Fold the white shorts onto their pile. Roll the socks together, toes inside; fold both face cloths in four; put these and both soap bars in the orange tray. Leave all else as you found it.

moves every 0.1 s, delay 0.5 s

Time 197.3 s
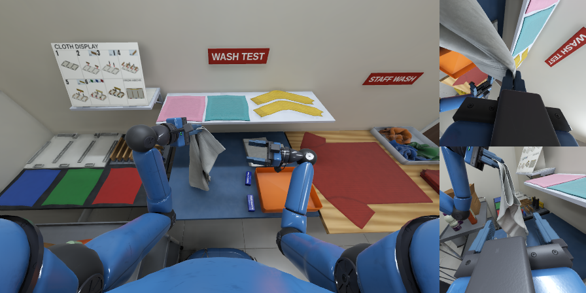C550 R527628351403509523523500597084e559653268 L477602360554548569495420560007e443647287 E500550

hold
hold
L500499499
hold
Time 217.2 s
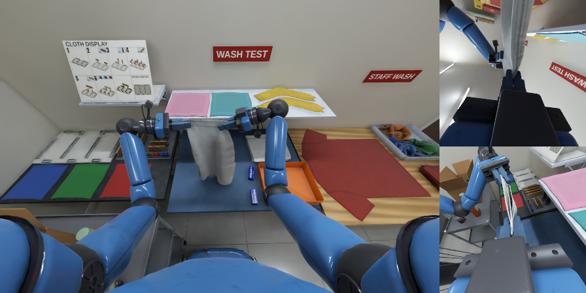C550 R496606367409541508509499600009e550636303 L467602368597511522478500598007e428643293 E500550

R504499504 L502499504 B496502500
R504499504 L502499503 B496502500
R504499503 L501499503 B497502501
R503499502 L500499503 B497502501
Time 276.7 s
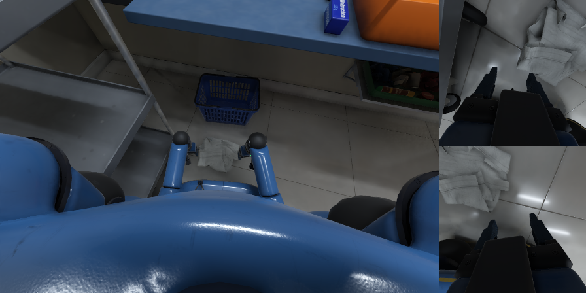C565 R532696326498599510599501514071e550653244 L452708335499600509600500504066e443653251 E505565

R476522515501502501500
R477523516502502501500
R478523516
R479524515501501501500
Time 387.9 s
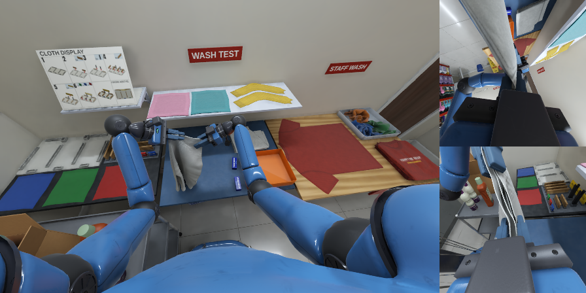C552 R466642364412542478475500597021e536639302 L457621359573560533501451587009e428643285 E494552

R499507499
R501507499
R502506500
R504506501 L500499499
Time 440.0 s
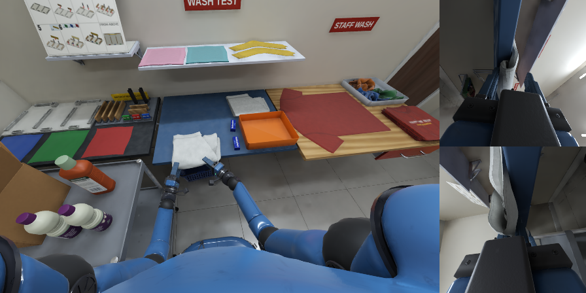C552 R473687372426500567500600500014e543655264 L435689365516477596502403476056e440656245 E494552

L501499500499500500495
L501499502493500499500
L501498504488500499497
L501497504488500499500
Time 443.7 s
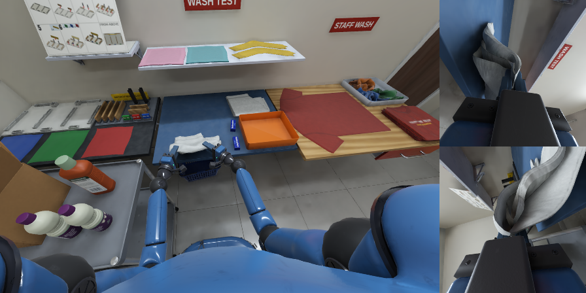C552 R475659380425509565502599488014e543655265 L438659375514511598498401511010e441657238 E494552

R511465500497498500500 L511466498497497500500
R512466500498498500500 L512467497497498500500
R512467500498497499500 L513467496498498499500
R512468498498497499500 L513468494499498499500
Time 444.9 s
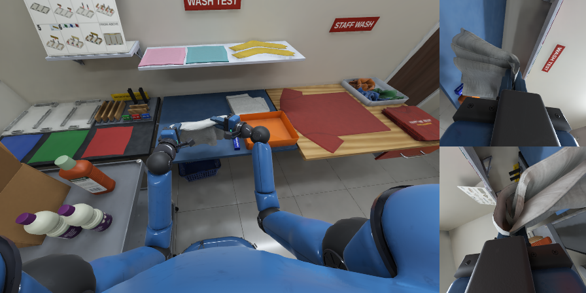C552 R488615379419518557504597476013e544651281 L452616370506523597495403523010e442655254 E494552

hold
R500499500500500500500
hold
hold
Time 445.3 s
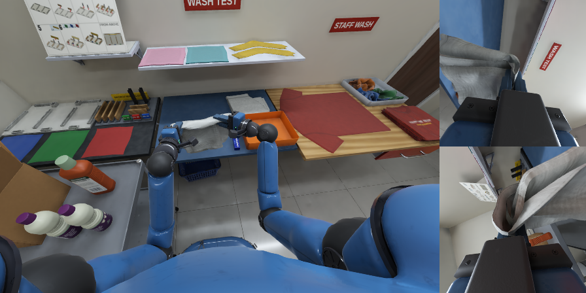C552 R491609375419517556505597477013e545651281 L455610366504523597495403523010e443655255 E494552

hold
hold
hold
hold
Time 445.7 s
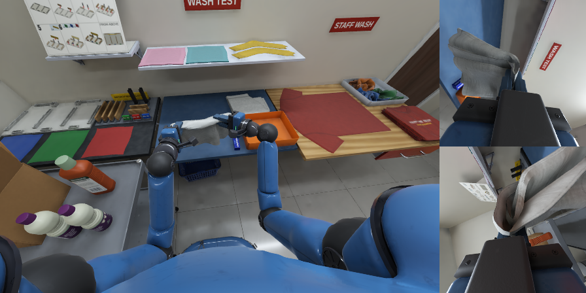C552 R491610375419518555505597477013e545651281 L455610366505523597495403523010e443655255 E494552

hold
hold
hold
hold
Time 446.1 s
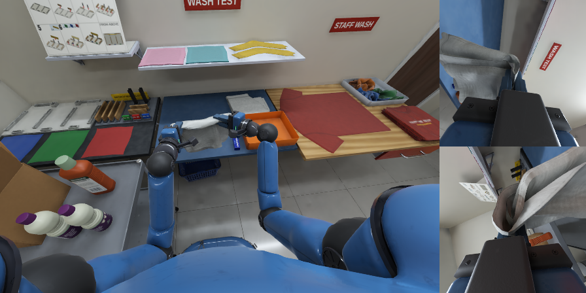C552 R491610375419518555505597477013e545651282 L455610366505523597495403523010e443655255 E494552

hold
hold
hold
hold
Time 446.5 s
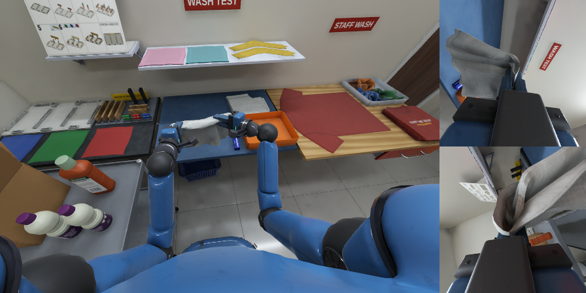C552 R491610375419518555505597477013e545651282 L455610366505523597495403523010e443655255 E494552

hold
hold
hold
hold
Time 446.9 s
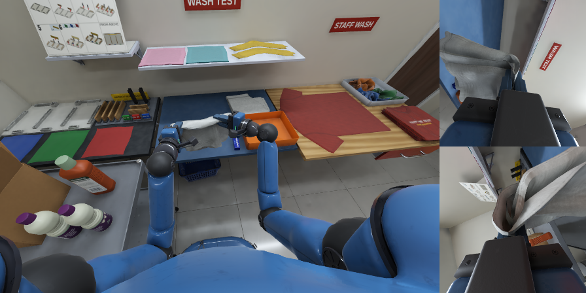C552 R491610375419518555505597477013e545651282 L455610366505523597495403523010e443655255 E494552

hold
hold
hold
hold
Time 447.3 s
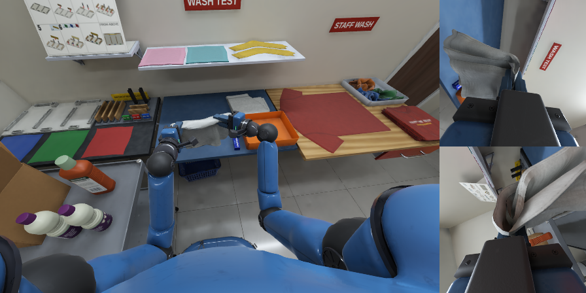C552 R491610375419518555505597477013e545651282 L455610366505523597495403523010e443655255 E494552

hold
hold
hold
hold
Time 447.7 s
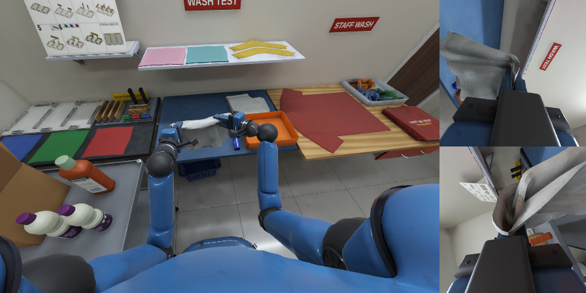C552 R491610375419518555505597477013e545651282 L455610366505523597495403523010e443655255 E494552

hold
hold
B501499500
B503497500
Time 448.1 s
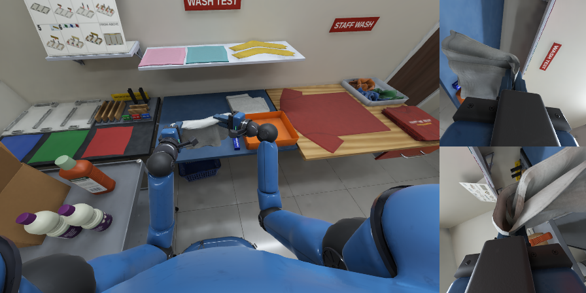C552 R491610375419518555505597477013e545651282 L455610366505523597495403523010e443655255 E494552

B507494500
B511491500
B515488500
B518485500
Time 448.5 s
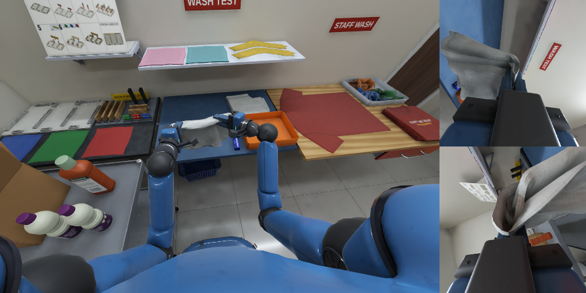C552 R491610375419518555505597477013e545651282 L455610366505523597495403523010e443655255 E494552

B520482500
B523480500
B526477500
B529475500
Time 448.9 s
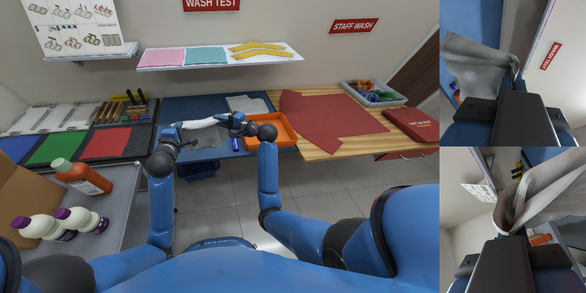C552 R491609375419518556505597477013e545651281 L455610366505523597495403523010e443655255 E494552

B531473500
B533472500
B535470500
B536469500
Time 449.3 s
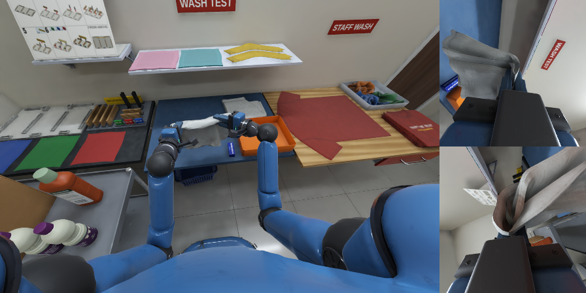C552 R491609375419518555505597477013e544651280 L455610366505523597495403523010e442655254 E494552

B537468500
B538467500
B539466500
B540466500
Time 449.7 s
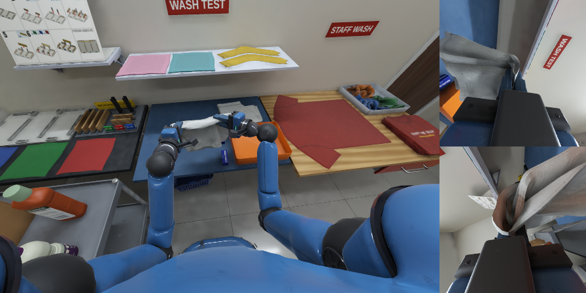C552 R491610375419518555505597477013e544651279 L455610366505523597495403523010e442655253 E494552

B539467500
B539467500
B538468501
B536469501
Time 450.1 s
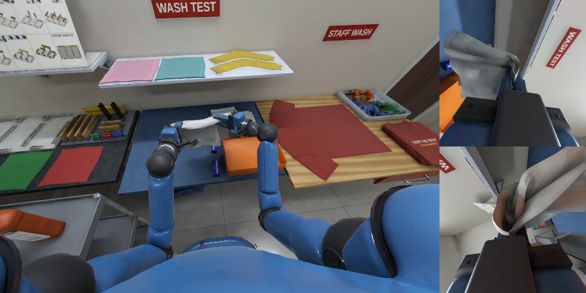C552 R491609375419518555505597477013e543651279 L455610366505523597495403523010e442655253 E494552

B534470500
B533471499
B532473500
B529475500
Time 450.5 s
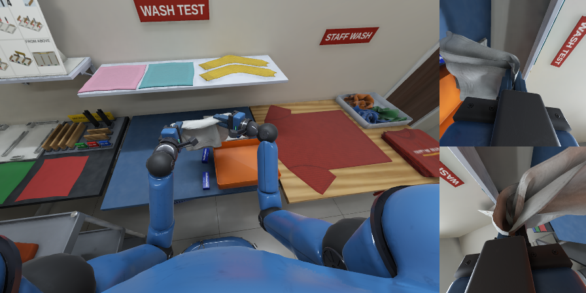C552 R491610375419518555505597476013e543651279 L455610366505523597495403523010e442655253 E494552

B526477500
R499499498 B524479500
B521482500
B518485500
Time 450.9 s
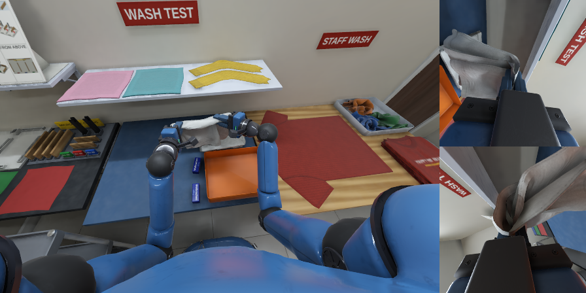C552 R491610375419518555505597477013e544651280 L455610366505523597495403523010e442655253 E494552

B514488500
B511491500
B507494500
B504497500
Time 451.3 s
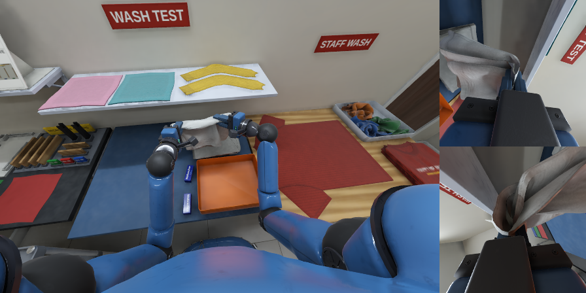C552 R491610374419518555505597476013e544651280 L455610366505523597495403523010e442655254 E494552

hold
hold
hold
hold
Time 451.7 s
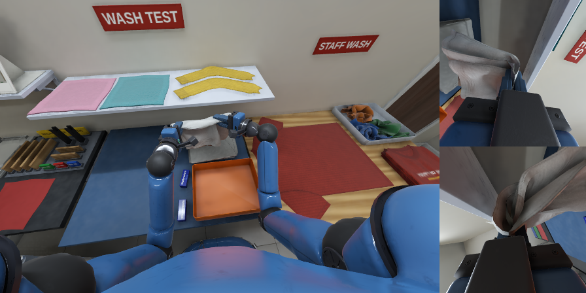C552 R491610374419518555505597476013e545651281 L455610366504523597495403523010e443655254 E494552

hold
hold
hold
hold
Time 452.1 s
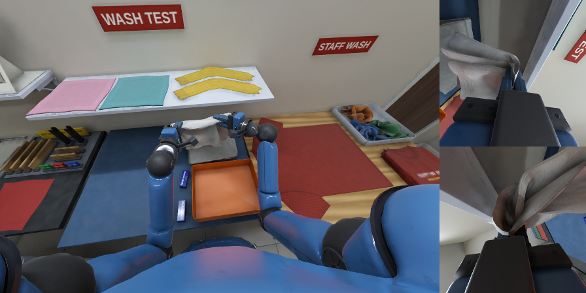C552 R491610375419518555505597477013e545651282 L455610366505523597495403523010e444655256 E494552

R501506501502500500500 L501506501501500500500
R502513503503500501500 L502514504503500501500
R503519506504500501500 L503519507505500501500
R503522510505501501500 L504522510505500501500
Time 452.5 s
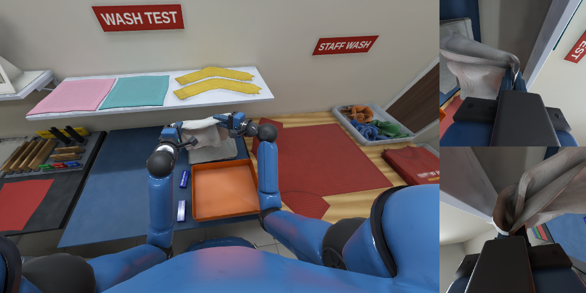C552 R491610374419518555505597476013e545651281 L455610366505523597495403523010e443655255 E494552

R502521514506501502500 L502521514505500501500
R500518517506500502500 L500518518505501501500
R499515523504500501500 L498515523504501501500
R498511528503501500500 L497511528503500501500
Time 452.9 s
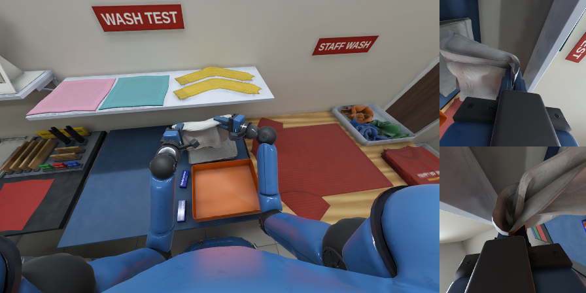C552 R492614376418515556504598479013e545652279 L455614367504520598496402520010e443656252 E494552

R498509531502501500500 L497509531503500501500
R497507533502500501500 L497507533503500501500
R497504533502500500500 L497504533502500500500
R498502532502501500500 L497502532501500500500
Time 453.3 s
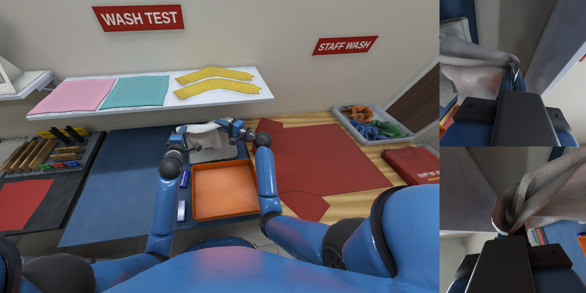C552 R492622381418510557502599487013e546653277 L456622373505514599497401514010e442656248 E494552

R498501531 L497501531501500500500
R497500531 L497500530501500500500
R497499531501500500500 L497499530
R497500531 L496500531501500500500
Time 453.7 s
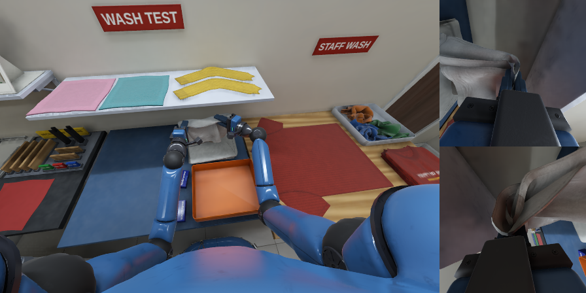C552 R491627397418507557501600491013e545649286 L455627389505509599498400509010e443655256 E494552

R497501531 L496501532
R496501531 L496501531
R496501529 L496501528
R495502526 L495502525
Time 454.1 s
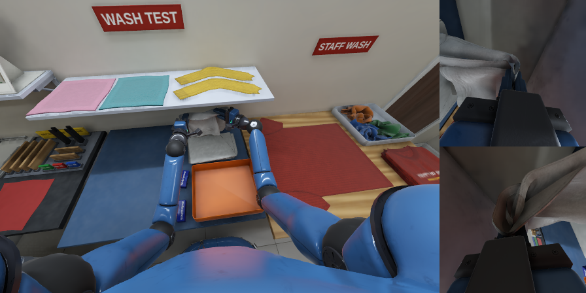C552 R490628411419506558501600492013e544643298 L454628403505508600498400508010e444652269 E494552

R495502520 L495502519
R497501514 L496501513
R499500506 L498500507
R500499500501500500500
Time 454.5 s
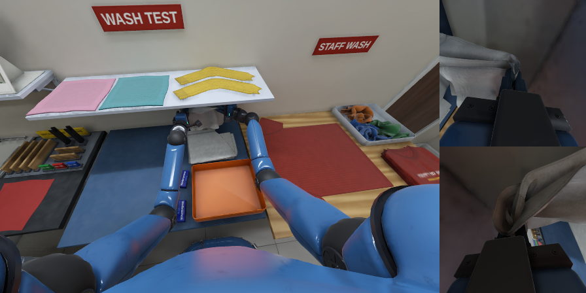C552 R488628426419505558501600493013e543633311 L452629418505507600498400507010e444647281 E494552

hold
hold
hold
R500499500 L500500499501500500500
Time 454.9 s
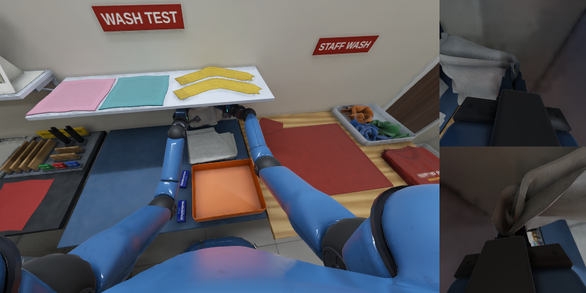C552 R487630434419505558501600493013e542624320 L450630426505507600498400507010e443642288 E494552

hold
hold
hold
hold
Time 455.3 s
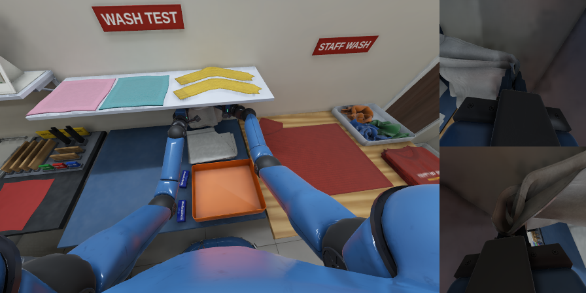C552 R487630434419505558501600493013e542623320 L450630426505507600498400507010e443642289 E494552

hold
hold
hold
hold
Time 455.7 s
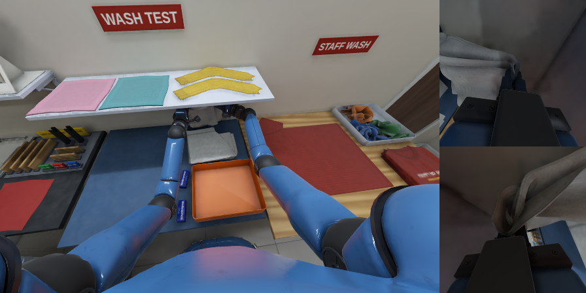C552 R487630434419505558501600493013e542623320 L450630426505507600498400507010e443642289 E494552

hold
hold
hold
hold
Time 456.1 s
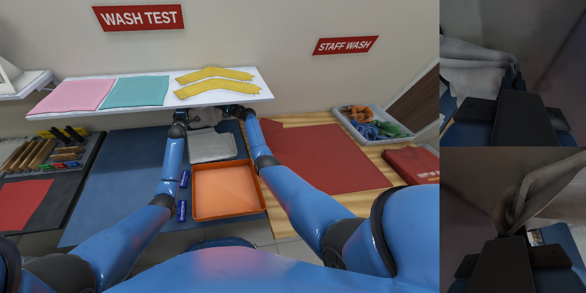C552 R487630434419505558501600493013e542623320 L450630426505507600498400507010e443642289 E494552

hold
hold
hold
R499503499499500500500 L500503499500500500500
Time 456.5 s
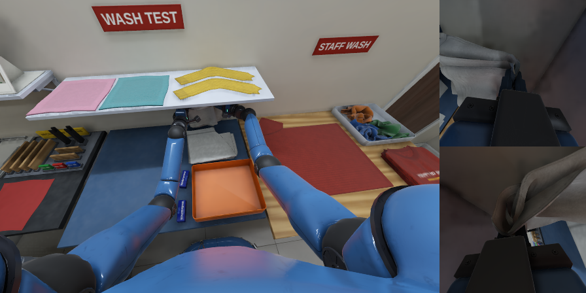C552 R487630434419505558501600493013e542623320 L450630426505507600498400507010e443642289 E494552

R499508498 L500509498499500500500
R500512496498500499500 L500513496497500500500
R501515494496500499500 L501515493497500500500
R502516489496500499500 L502516489496500499500
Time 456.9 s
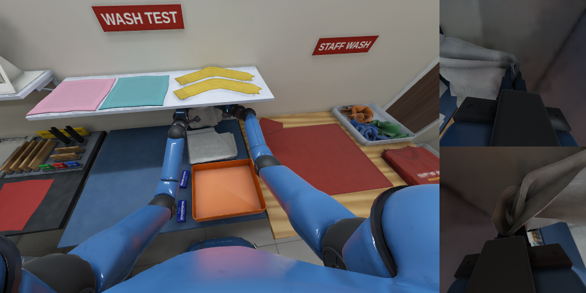C552 R487630434419505558501600493013e542623320 L450630426505507600498400507010e443642289 E494552

R503515485496500499500 L503516485495500499500
R504514482495500499500 L504513482495500499500
R504512480494500499500 L504512481495500499500
R504511480494500499500 L504511480494500499500
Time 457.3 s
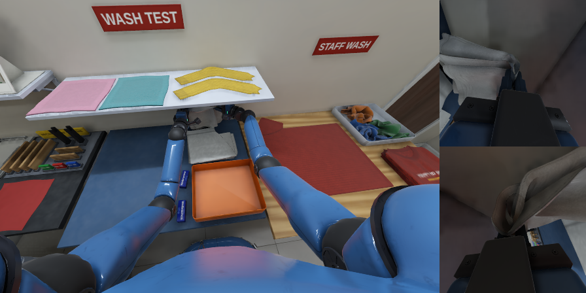C552 R486634433419508558502599490013e542624320 L450635425505510599498401510010e443642288 E494552

R504510480494500499500 L504511480494500499500
R504511480494500499500 L504512481494500499500
R504512481494500499500 L504512481493500498500
R504512481494500499500 L504512481493500498500
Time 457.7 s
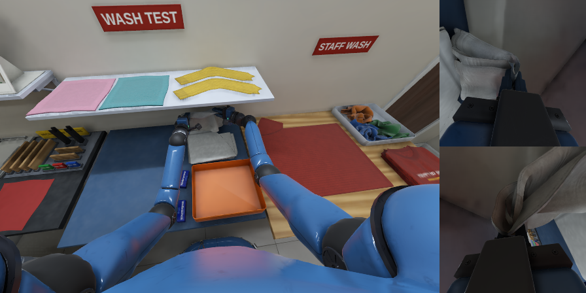C552 R488641426419514557504598482013e542630314 L452642418505517598497402517009e443646283 E494552

R504512481493499499500 L504512481493500499500
R504513481493499499500 L504513481493500499500
R504513481493500498500 L503513482493500498500
R503513482493500498500 L503514482492500498500
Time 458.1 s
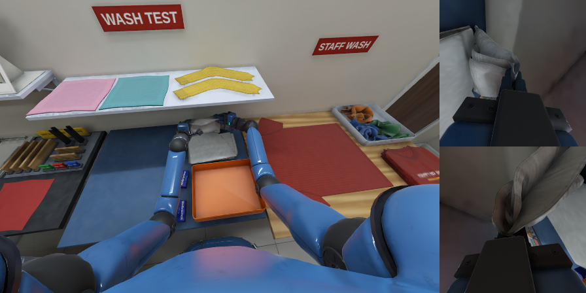C552 R489646418420520556505596473013e543637306 L453647410506526596495404527009e444649276 E494552

R503514482492500498500 L504514482492500499500
R504515482492500499500 L504514482492499499500
R504514482492500499500 L504514482492499498500
R504514481492499498500 L504515482491500498500
